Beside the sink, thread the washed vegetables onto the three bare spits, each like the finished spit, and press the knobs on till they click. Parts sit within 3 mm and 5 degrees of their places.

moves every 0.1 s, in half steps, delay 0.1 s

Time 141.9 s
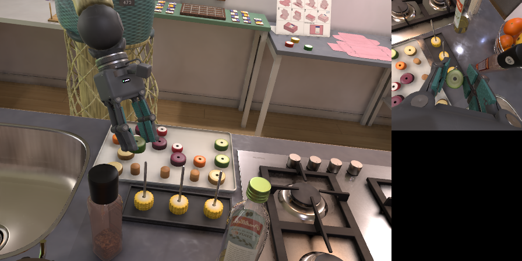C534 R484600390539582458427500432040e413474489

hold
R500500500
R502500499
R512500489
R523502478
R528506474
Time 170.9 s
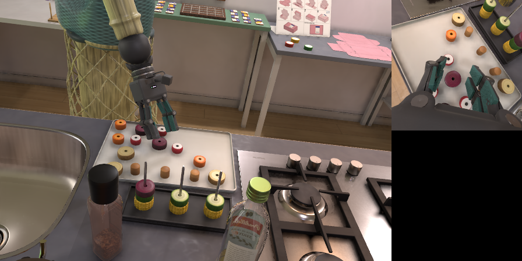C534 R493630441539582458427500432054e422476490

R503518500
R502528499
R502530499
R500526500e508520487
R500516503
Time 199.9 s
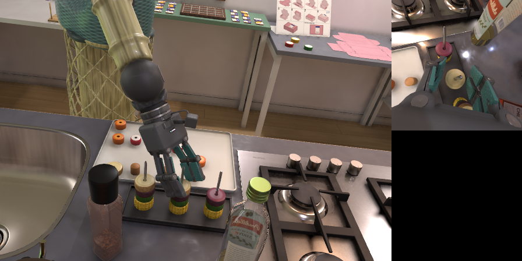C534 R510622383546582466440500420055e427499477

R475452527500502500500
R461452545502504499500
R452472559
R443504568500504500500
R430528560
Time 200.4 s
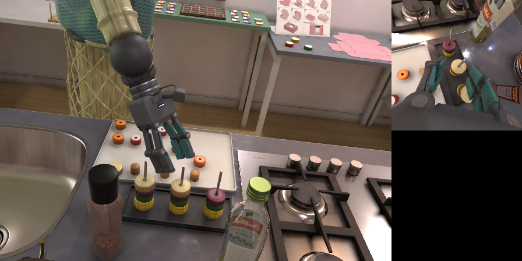C534 R502612392546582465439500421055e419486482

R420536550501504502500
R410534540503506500500
R407530533
R415526530500504500500
R426526528
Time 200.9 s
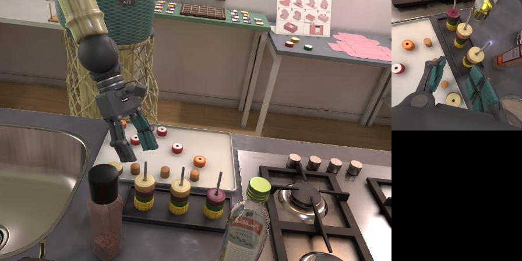C534 R480620405544582463435500424055e399481480

R451530522501502502500
R474536512
R489532506501502502500
R497522502
hold
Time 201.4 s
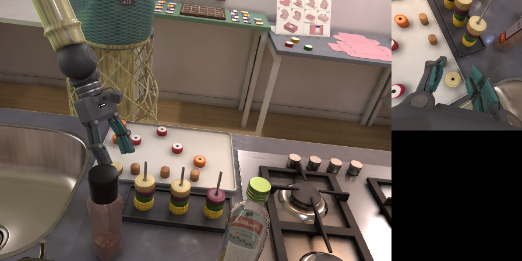C534 R467629410543582462434500425055e388484476

hold
hold
R500500500
R500502500
R502508499e505508496
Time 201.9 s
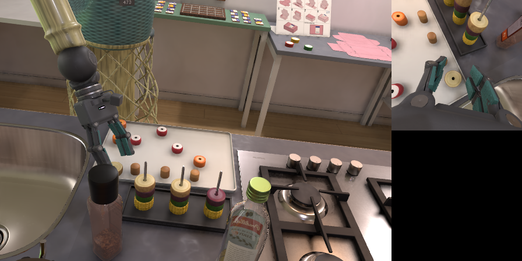C534 R467630410543582462433500425055e388485475

R504516499e504514492
R503524500e502520489
R500526500e499522486
R498522501e499520488
R500514500499500498500e497514492
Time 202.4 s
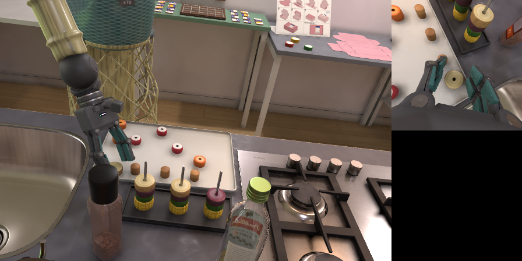C534 R468635409543582462433500425055e389489473

R501506502e499508496
R501502502e500502497
Re499502498
R500502500500500500488
hold
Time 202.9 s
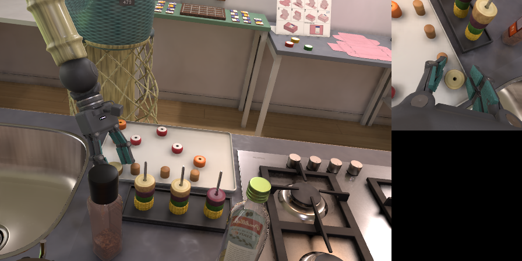C534 R468637410543582462433500425055e389491472

hold
hold
hold
hold
R506484498
R517464492
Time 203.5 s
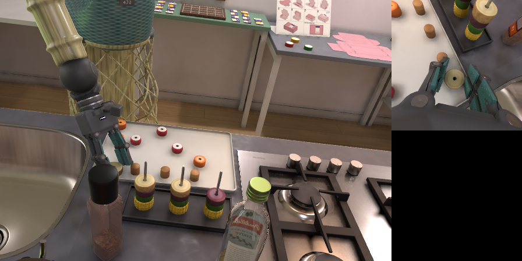C534 R468637410543582462433500425044e389491472

R542446483500498500500
R569438475500496500500
R585438470501494502500
R591440468500494500500
R591438471500494500500
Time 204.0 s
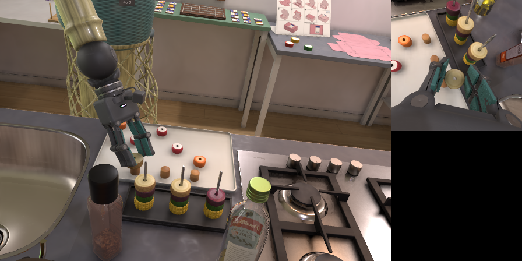C534 R484622403544582464436500423044e401484478

R589438472500494500500
R593440470497494500500
R592448466497496500500
R585456463
R577464462
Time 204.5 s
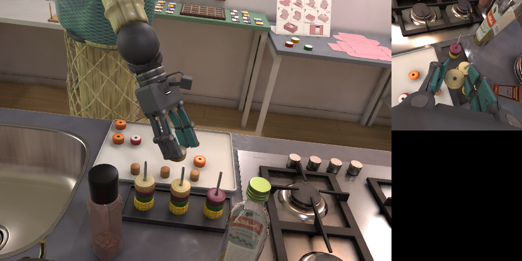C534 R509606395546582465440500420044e422482486

R563472467e545526503
R549478473e532524499
R531486481e523516500
R520494490e514512499
R509496496e504506499
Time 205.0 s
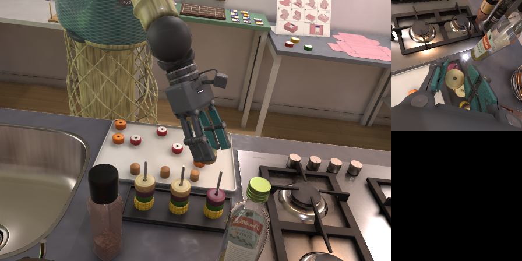C534 R522600388546582466440500420044e435488488

Re500500500
hold
hold
R514500489
R530500477
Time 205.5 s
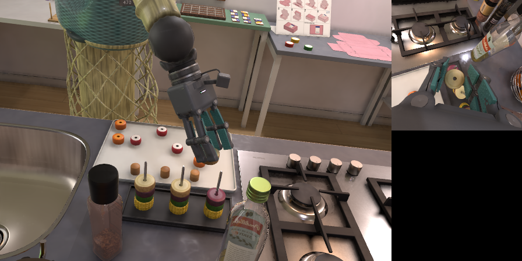C534 R523600387546582465440500420044e436489488

R533506477
R527510482
R514510489500500500500
R506510495
R502514499
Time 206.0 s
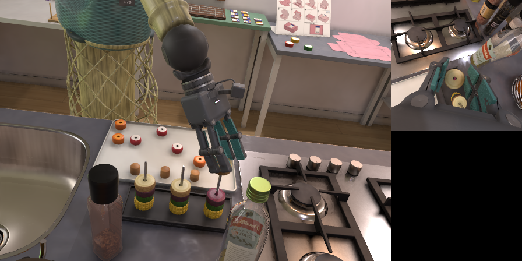C534 R530602382546582466440500420044e442496486

R501524502
R501536502
R500548500
R498554501
R498552501
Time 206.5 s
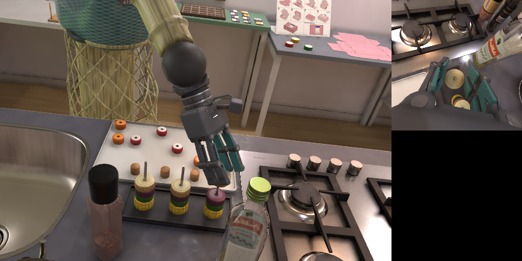C534 R530612382546582466440500420044e443501484

R500538500
R500526500
R498516501
R498510501500500500510
hold
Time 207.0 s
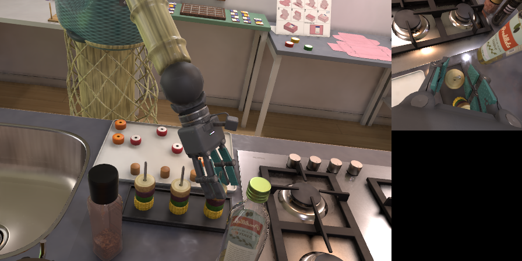C534 R530620382546582466440500420044e443507481

hold
hold
R501500502
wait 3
R494486505
R487470512
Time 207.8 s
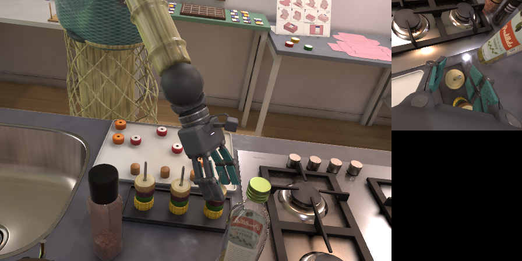C534 R530621382546582466440500420055e443507481

R471456532
R455456554
R444474572
R442498582
R439518581
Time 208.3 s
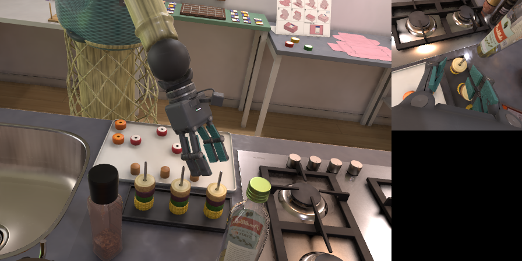C534 R521612393546582465440500420054e435491486

R436526578503498500496
R431532575
R427534570500498500493
R427536566
R424534562501500502497
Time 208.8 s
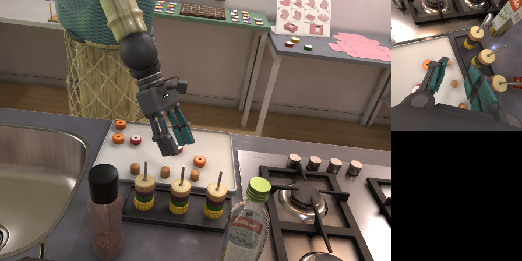C534 R503619413546582465440500420047e417481484

R423528564503500500500
R420518563e426488491
R416504561
R419496559
R427496556
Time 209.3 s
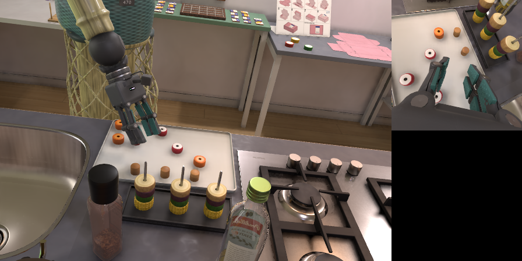C534 R483625429546582465440500420044e396478482

R435502547
R450514533
R467526523
R484526512
R495518504
